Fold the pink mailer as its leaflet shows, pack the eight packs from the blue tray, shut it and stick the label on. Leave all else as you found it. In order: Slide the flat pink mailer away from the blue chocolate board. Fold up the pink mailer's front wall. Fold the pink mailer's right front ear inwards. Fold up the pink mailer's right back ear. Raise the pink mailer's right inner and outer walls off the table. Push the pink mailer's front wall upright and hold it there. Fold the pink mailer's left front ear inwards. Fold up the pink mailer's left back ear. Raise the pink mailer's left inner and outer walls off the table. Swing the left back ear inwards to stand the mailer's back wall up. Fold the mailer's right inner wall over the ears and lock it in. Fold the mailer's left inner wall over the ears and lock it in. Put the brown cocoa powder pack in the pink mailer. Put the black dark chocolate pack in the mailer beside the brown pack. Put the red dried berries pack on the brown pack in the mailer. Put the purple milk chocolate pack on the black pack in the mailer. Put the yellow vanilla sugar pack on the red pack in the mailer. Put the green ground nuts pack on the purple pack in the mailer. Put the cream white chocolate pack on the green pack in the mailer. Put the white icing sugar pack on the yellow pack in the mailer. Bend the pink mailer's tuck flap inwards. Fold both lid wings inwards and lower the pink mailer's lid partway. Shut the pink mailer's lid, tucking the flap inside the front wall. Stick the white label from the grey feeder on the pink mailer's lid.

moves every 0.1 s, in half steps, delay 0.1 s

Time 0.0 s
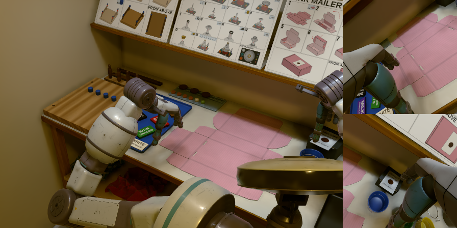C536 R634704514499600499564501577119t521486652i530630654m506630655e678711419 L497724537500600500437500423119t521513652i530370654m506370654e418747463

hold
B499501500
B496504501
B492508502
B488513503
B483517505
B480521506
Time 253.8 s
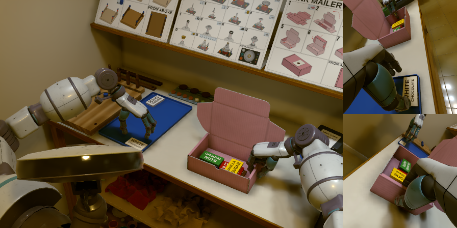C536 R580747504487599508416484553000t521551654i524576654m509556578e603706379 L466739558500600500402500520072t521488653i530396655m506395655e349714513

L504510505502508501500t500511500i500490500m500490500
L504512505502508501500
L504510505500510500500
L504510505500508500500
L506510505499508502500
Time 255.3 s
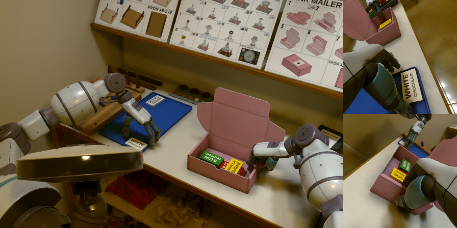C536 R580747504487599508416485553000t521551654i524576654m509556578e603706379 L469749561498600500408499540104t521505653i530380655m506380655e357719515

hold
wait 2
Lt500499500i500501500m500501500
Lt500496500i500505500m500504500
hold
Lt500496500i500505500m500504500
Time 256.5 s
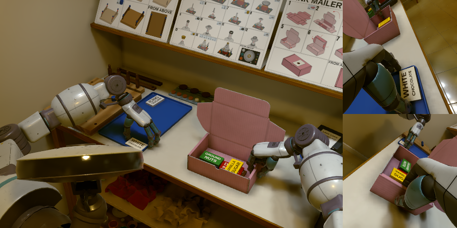C536 R580747504487599508416484553000t521551654i524576654m509556578e603706379 L469752561498600500408498540091t522497654i530389655m506382655e357720515

Lt499500500i500502500
Lt500497500i500505500m500501500
Lt500495500i500506500m500502499
Lt500494500m500502499
Lt500493500i500506500m500503500
hold
Lt501493500i499507500m500503500
Lm500502500
hold
hold
hold
hold
hold
hold
hold
hold
hold
hold
Li500506500
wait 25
L501500498
L503500499
L504500502500506500500
L504500505501510498500t501492501
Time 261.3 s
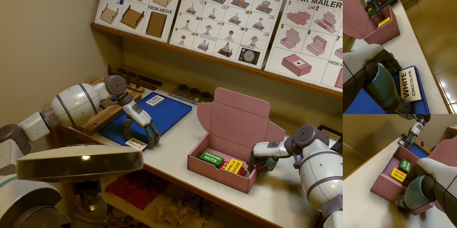C536 R580747504487599508416485553000t521551654i524576654m509556578e603706379 L469752561498600500408498540087t521495653i530391654m506385654e357720515

L504500505500512500500
L504500506500514500500
L504500506500514500500
L504500506500512500500
Lt500493500
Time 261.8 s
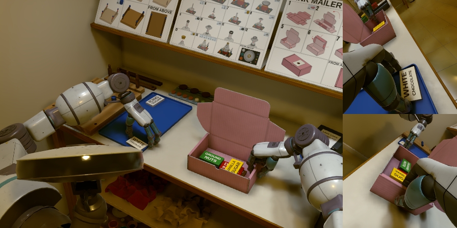C536 R580747504487599508416485553000t521551654i524576654m509556578e603706379 L470751562499600501414498551086t522494654i530390654m506386654e362720517

L502500501498502499500
L500500500
hold
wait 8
L503500504500510500500e511494505
L505500507500518500500e522494509
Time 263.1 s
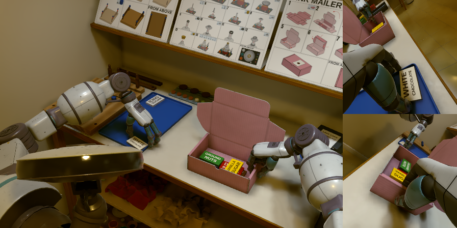C536 R580747504487599508416484553000t521551654i524576654m509556578e603706379 L471752563499600501415498553086t522494653i530390654m506386654e363721517

L509500509500520500500e530496511
L510500507500522500500
L508500506500522500500
L508500506498520499500
L508500506500520500500
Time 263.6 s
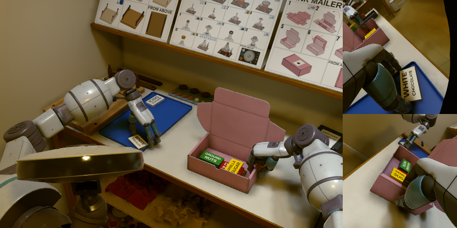C536 R580747504487599508416485553000t521551654i524576654m509556578e603706379 L472752564499600501426498568086t521494653i530390654m506386654e370720520

L508500506500520500500
L506500505500512500500
hold
Lt500493500i500508500m500501500
hold
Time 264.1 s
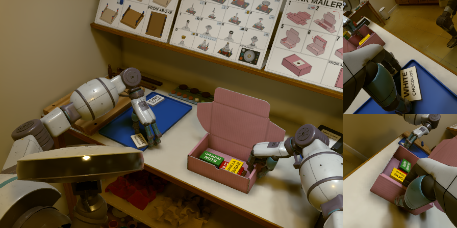C536 R580747504487599508416485553000t521551654i524576654m509556578e603706379 L474751566499600501436499577085t521494653i530390654m506386654e376719521

Lm500501500
hold
Lt500496500i500505500
L500500500t500499500i500501500
L500496500t500501500i500499500m500499500
L500484500
L500476500t500501500i500499500m500498500
L500476500499498502500i500498500m500499500
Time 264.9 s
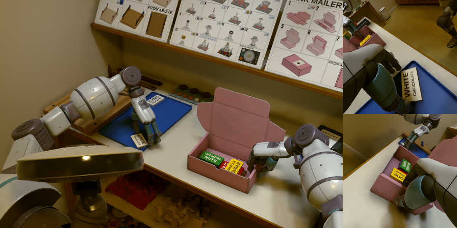C536 R580747504487599508416484553000t521551654i524576654m509556578e603706379 L474749566499600501436499576087t521495653i530389654m506386654e376719521

L498480499499490502500m500501500
L496486498500476500500m500502500
L495492497501466498500m500502500e457496491
L495496497499464497500
L495494497499464497500t500501500
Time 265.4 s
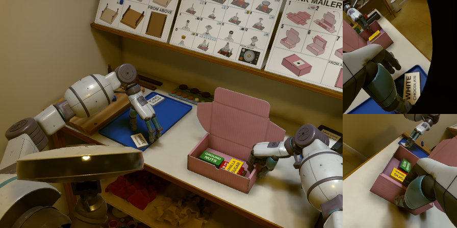C536 R580747504487599508416484553000t521551654i524576654m509556578e603706379 L473745565499600501422498563088t521495653i530388654m506387654e372717521

L495496497500464500500
L495494497501462498500
L495494497499462497500
L492494498499464497500
L495494497501464498500e457488487
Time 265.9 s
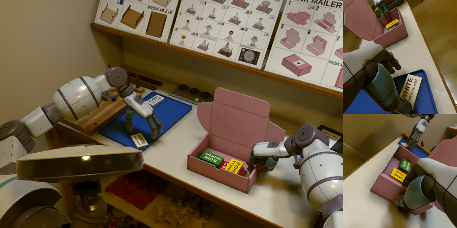C536 R580747504487599508416484553000t521551654i524576654m509556578e603706379 L471743565499600500405499532088t521496653i530388654m506387654e360717517

L495494497501464498500
L493494496501464498500
L493494496500464500500
L495494497500462500500
L495494497501464498500
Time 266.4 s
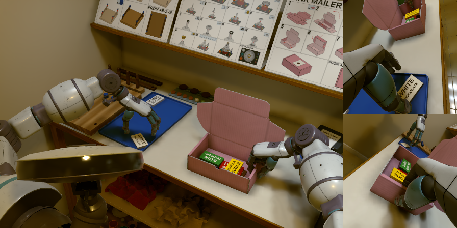C536 R580747504487599508416484553000t521551654i524576654m509556578e603706379 L470742564499600500400499498088t521496653i530388654m506387654e350715514

L495494497501464498500
L495494497501464498500
L495494497501464498500
L495496497501470498500e481484493
L498498499500484500500
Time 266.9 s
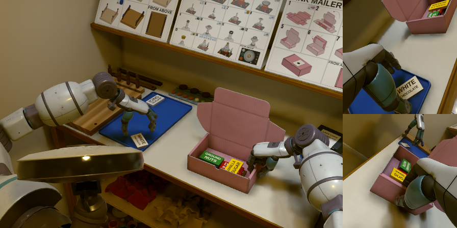C536 R580747504487599508416484553000t521551654i524576654m509556578e603706379 L468740563500600500406500465088t521496653i530388654m506387654e343713511

hold
L501502498500500500500
hold
L500500500
L501502503t500497500i499505500m500503500
